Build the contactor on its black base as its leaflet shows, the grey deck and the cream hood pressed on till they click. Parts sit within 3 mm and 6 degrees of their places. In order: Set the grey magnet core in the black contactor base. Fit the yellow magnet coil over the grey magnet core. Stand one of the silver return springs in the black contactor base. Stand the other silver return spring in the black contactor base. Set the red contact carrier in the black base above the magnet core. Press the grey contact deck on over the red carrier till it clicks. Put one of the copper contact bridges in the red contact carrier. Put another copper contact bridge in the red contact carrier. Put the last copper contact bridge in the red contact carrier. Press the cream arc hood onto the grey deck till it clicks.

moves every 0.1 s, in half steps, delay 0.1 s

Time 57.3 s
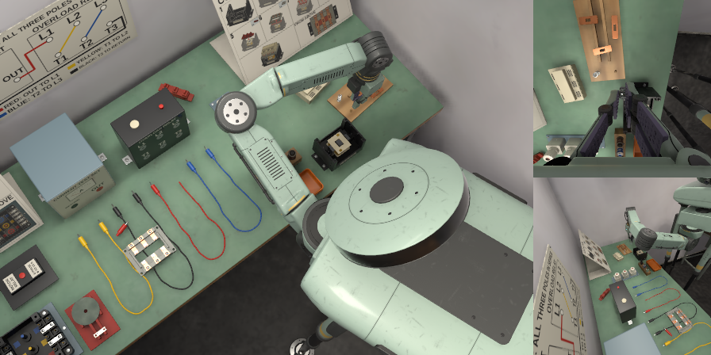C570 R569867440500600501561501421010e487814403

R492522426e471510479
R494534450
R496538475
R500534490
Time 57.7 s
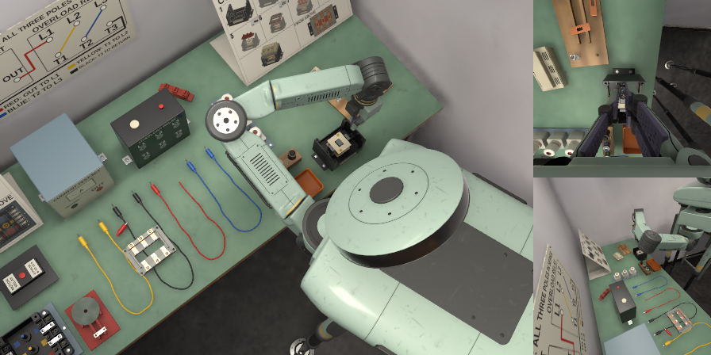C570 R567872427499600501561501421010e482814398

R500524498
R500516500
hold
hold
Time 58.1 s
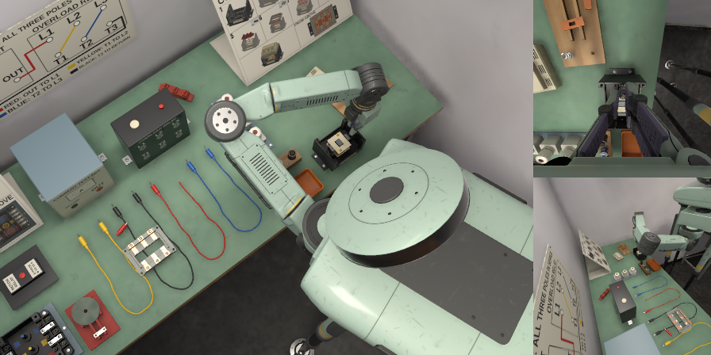C570 R567876426500600500561501421010e481816399

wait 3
R500514500
R500526500
R500530500
R500522502
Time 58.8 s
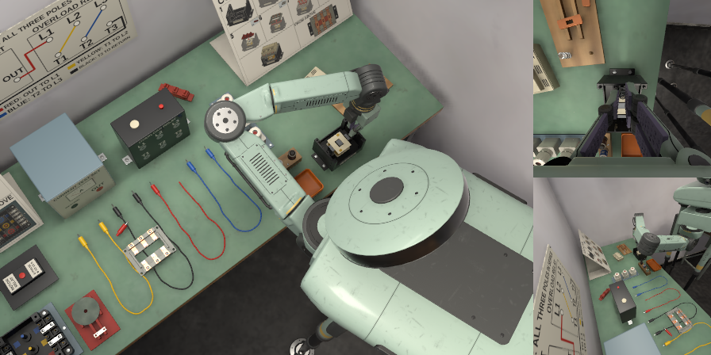C570 R567879426500600500561500421010e481817399

R500512500
R500504500
hold
hold
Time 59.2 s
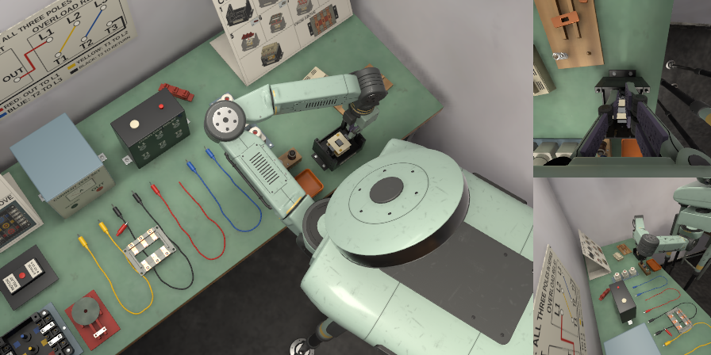C570 R567882426500600500561501421010e481818400

R500500500500500500510
R500500500500500500508
hold
hold
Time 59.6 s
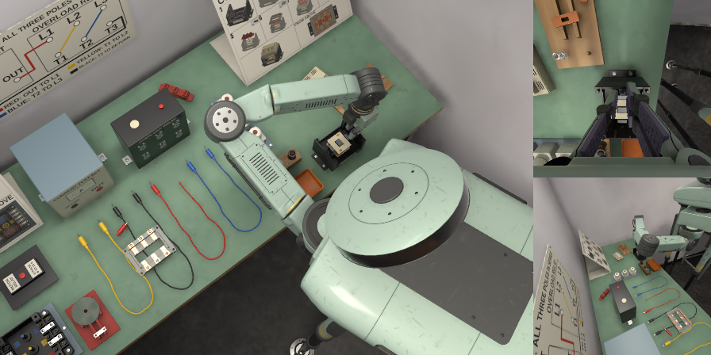C570 R567882426500600500561501421017e481818400

hold
hold
R499474506
R497450516500498500508
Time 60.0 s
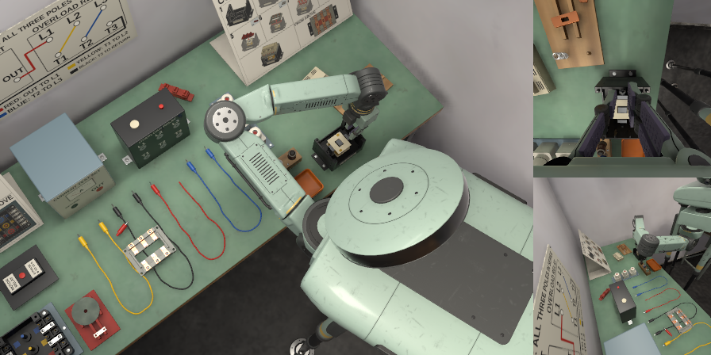C570 R567882426500600500561500421018e481818400

R492450549
R483468584
R479486608
R479498612
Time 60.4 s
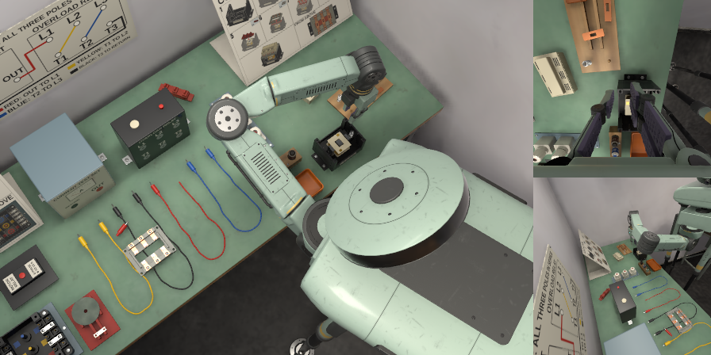C570 R565873438500600500562500422026e483816400

R481514598500498500500
R485528575
R493538543
R496542522
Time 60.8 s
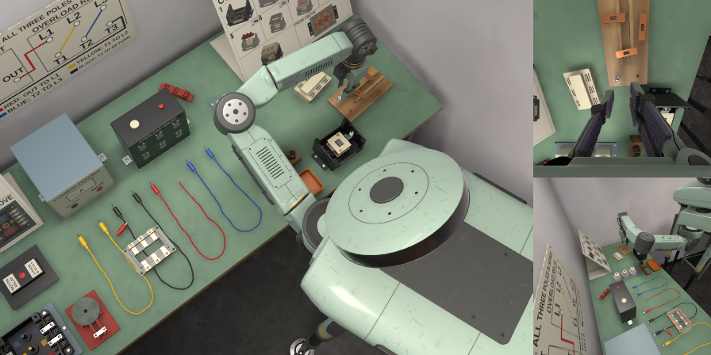C570 R561876456500600499563499422026e487819405

R499534508
R500524502
R502512500
hold
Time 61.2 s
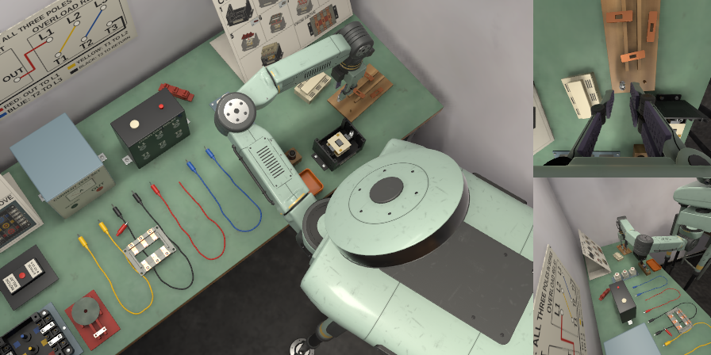C570 R561882458500600500563500422026e487823406

hold
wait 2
R500522500
R500540498
R500544498
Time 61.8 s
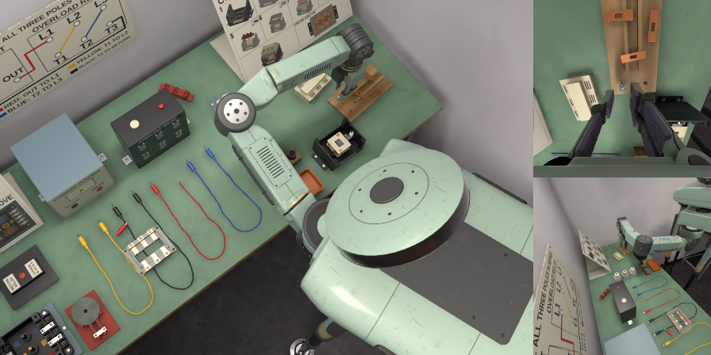C570 R561885458500600500563500422026e487823407

R500530500500500500481
R500518500
R500508500
hold
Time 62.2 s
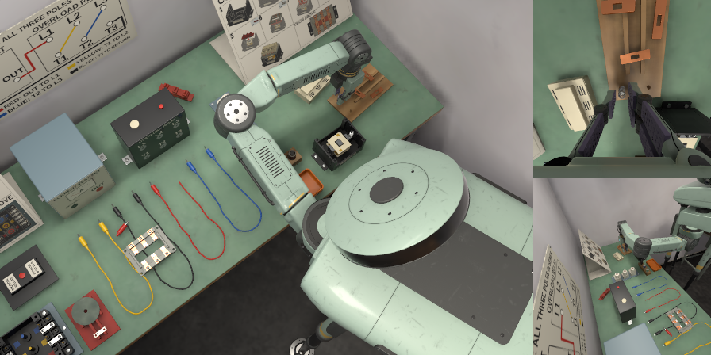C570 R561891458500600500563500422016e486826407

hold
hold
hold
R500500500500500500496
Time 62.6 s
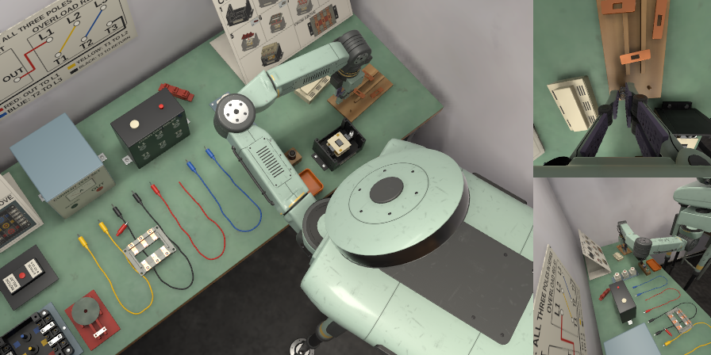C570 R561891458500600500563500422010e486827407

hold
hold
R500476500
R500448500
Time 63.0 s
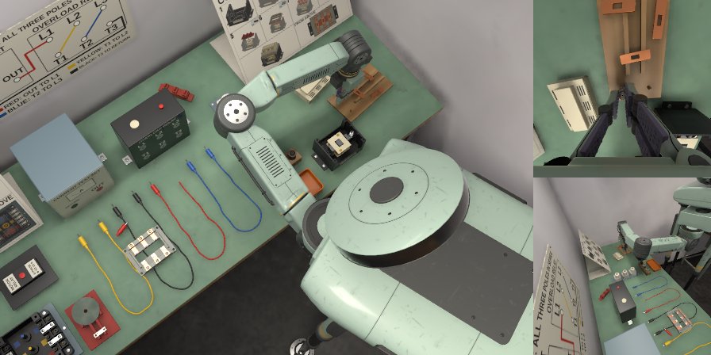C570 R561891458500600500563500422010e486827407

R500422500
R499414496500500500500
R494416479e493466483
R487426455
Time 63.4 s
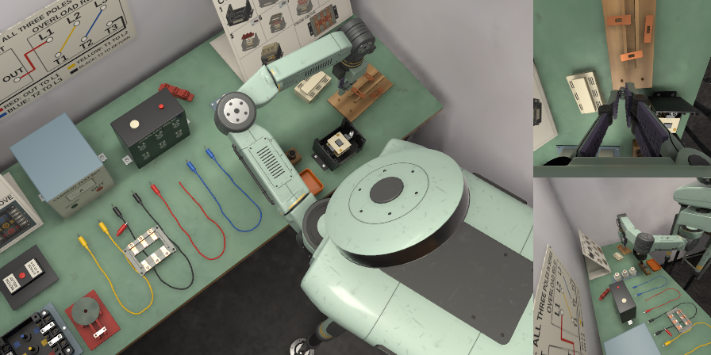C570 R561875457500600500563500422010e487820406

R481454422500500500504
R473478396
R470494381
R468500379
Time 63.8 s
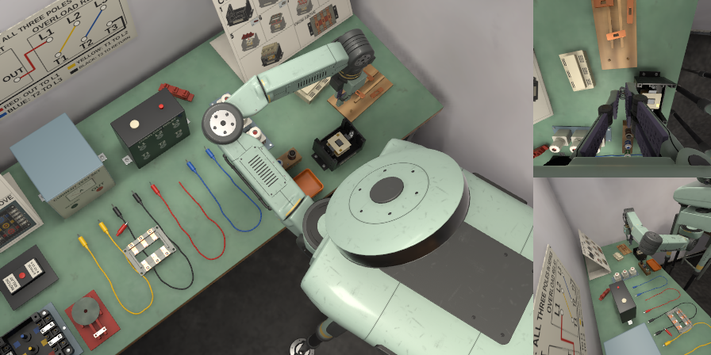C570 R557866440500600502563501422010e480815397

R472504390
R476508405
R481518422
R486530439
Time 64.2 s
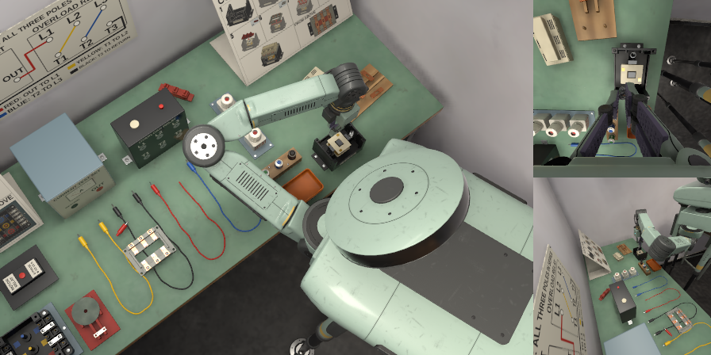C570 R552867419500600502563501422010e470814383

R492538462e484524487
R495536483
R499530496
R500520500
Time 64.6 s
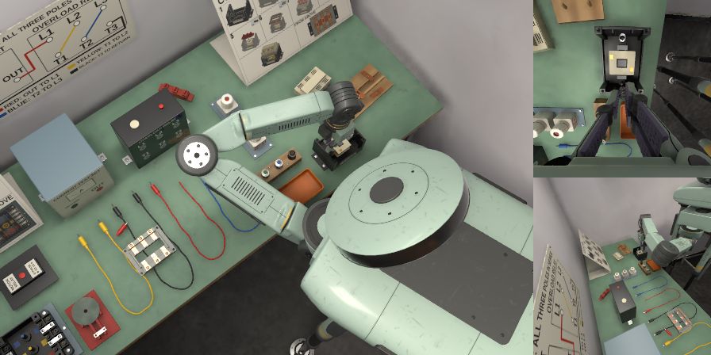C570 R550874412500600500563500422010e466818379

hold
R500504500
hold
R500500500
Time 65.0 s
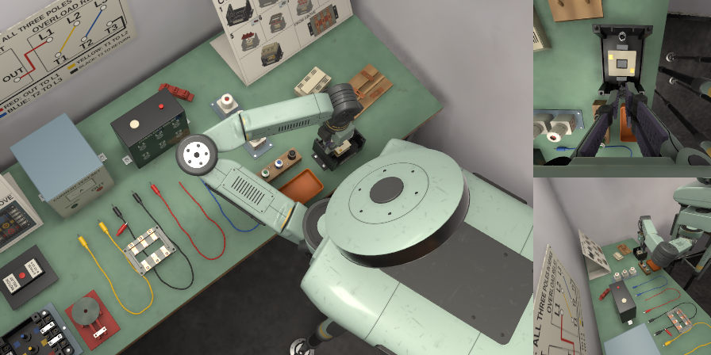C570 R550876412500600500563500422010e466819379

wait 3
R500514502
R498526502
R498528502
R500522500
